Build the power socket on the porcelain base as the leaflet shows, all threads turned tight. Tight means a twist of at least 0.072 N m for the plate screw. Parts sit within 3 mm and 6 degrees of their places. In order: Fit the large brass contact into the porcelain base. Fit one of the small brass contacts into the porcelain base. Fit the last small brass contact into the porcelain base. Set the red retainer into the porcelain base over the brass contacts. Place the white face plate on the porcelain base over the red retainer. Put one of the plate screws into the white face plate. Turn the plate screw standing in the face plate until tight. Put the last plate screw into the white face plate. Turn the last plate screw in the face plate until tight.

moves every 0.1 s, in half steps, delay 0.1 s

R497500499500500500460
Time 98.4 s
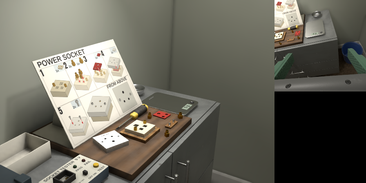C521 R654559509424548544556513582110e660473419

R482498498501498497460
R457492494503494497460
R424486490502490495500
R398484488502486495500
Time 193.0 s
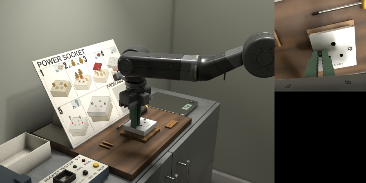C521 R502620478500600500568500573008e583545435

R502498499500614500500
R502498499500616500500
R502498499500616500500
R502498499501616502500
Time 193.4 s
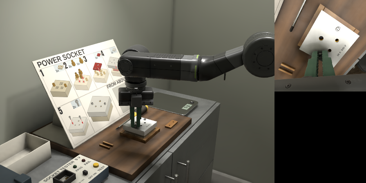C521 R502620478500600500600500498008e583545435

R502498499501616502500
R502498499500616500500
R502498499500618500500
R502498499501618502500
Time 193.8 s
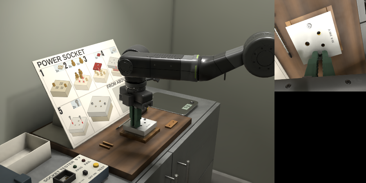C521 R502620478500600500561500421008e583545435

R502498499501616502500
R502498499500616500500
R502498499500616500500
R502498499501616502500
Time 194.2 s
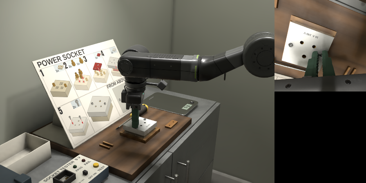C521 R502620478501600500477500403008e583545435

R502498499501616502500
R502498499501618502500
R502498499499618503500
R502498499498616501500
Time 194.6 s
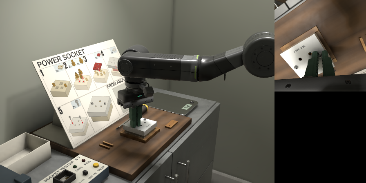C521 R502620478500600501410501457008e583545435

R502498499500616500500
R502498499501616502500
R502498499501616502500
R502498499500616500500
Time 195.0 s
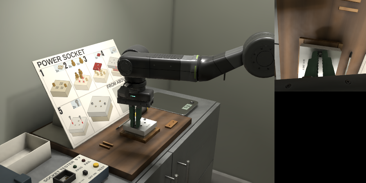C521 R502620478500600500409500542008e583545435

R502498499500618500500
R502498499501614502500
R502498499501596502500
R502498499501574502510
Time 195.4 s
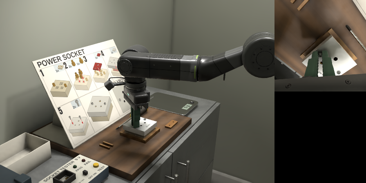C521 R502620478501600500475500597008e583545435

R502498499500542500507
hold
hold
hold
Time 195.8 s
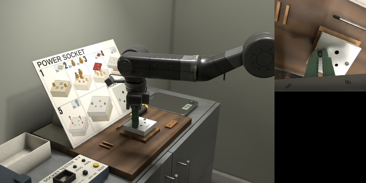C521 R502620478501600500510500599011e583545435

hold
R503498501501494502500
R503498501501470502500
R504498501500442500500
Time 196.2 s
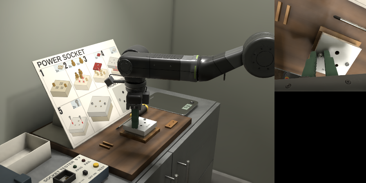C521 R502620478500600500508500600015e583545435

R504498499500414500500
R502498499500394500500
R502498499500386500500
R502498499500384500500
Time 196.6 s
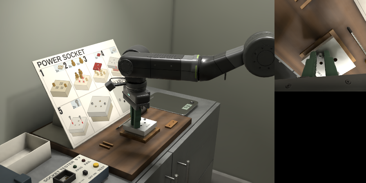C521 R502620478500600500449500586015e583545435

R504498499500384500500
R503498501500384500500
R503498501500382500500
R502498499500382500500
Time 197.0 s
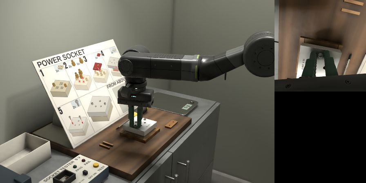C521 R502620478500600500401500515015e583545435

R502496499500384500500
R502496499500384500500
R504498499500384500500
R504498499502384499500
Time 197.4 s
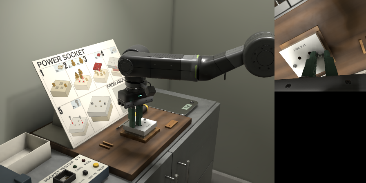C521 R502620478500600500426500433015e583545435

R503498501502384499500
R503498501500384500500
R503498501500382500500
R502498499500382500500
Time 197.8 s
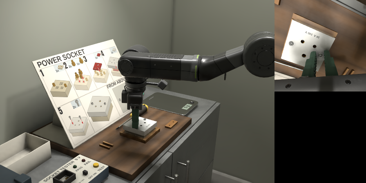C521 R502620478500600500505500400015e583545435

R502498499500384500500
R502498499500384500500
R504498499500384500500
R504498499500384500500
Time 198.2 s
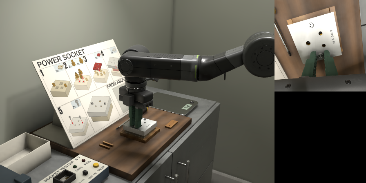C521 R502620478500600500581500441015e583545435

R502498499500384500500
R502498499500384500500
R502498499500382500500
R503498501500386500500
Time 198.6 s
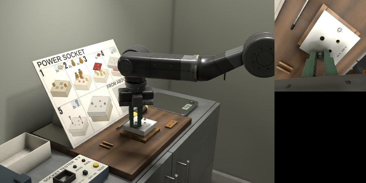C521 R502620478500600500597500526015e583545435

R503498501501404502500
R502498499501426502485
R502496499500460500500
R502498499500488500500
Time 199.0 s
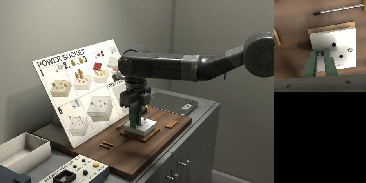C521 R502620478500600500555500584015e583545435

hold
R502498499500500500500
hold
hold
R502498499500530500500
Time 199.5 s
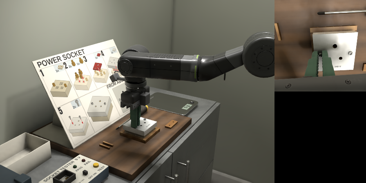C521 R502620478500600500550500587007e583545435

R502498499500562500500
R502498499501588502500
R502498499501606502500
R502498499500614500500
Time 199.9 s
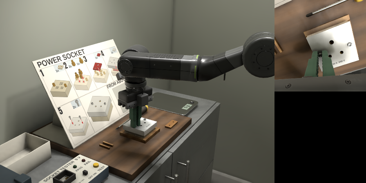C521 R502620478500600500581500559007e583545435

R502498499498616501500
R502500499501616502500
R502500499500616500500
R502500499500616500500
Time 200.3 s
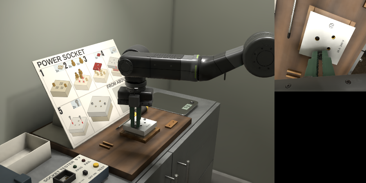C521 R502620478500600500597500476007e583545435

R502500499500618500500
R502500499501618502500
R502500499501616502500
R502500499498616501500
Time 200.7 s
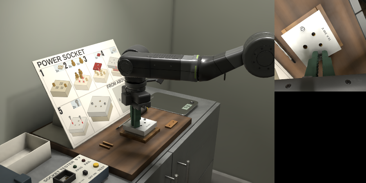C521 R502620478500600500542500409007e583545435

R502500499498616501500
R502500499500616500500
R502500499500616500500
R502500499501618502500
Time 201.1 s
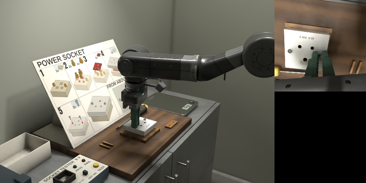C521 R502620478500600500456500410007e583545435

R502500499501618502500
R502500499500616500500
R502500499500616500500
R502500499501616502500
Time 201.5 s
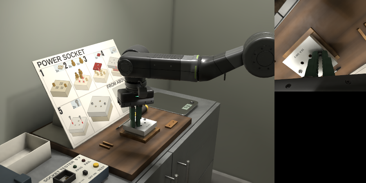C521 R502620478501600500403501477007e583545435

R502500499501616502500
R502500499499616503500
R502500499499618503500
R502500499500618500500
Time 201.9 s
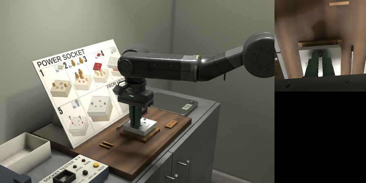C521 R502620478500600500421500561007e583545435

R502500499500612500500
R502500499500596500500
R502500499500574500510
R502500499501542502508
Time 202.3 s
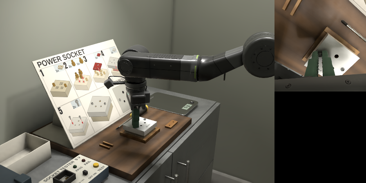C521 R502620478501600500491500600007e583545435

hold
hold
hold
hold
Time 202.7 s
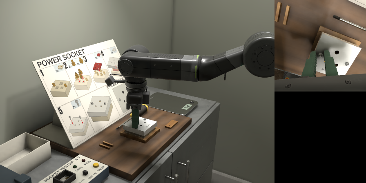C521 R502620478500600500510500599016e583545435

R504496501500494500500
R504496501500470500500
R503498501500442500500
R502498499500414500500
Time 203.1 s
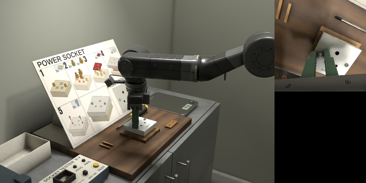C521 R502620478500600500500500600015e583545435

R502498499500394500500
R502498499500386500500
R502498499500384500500
R502498499500382500500
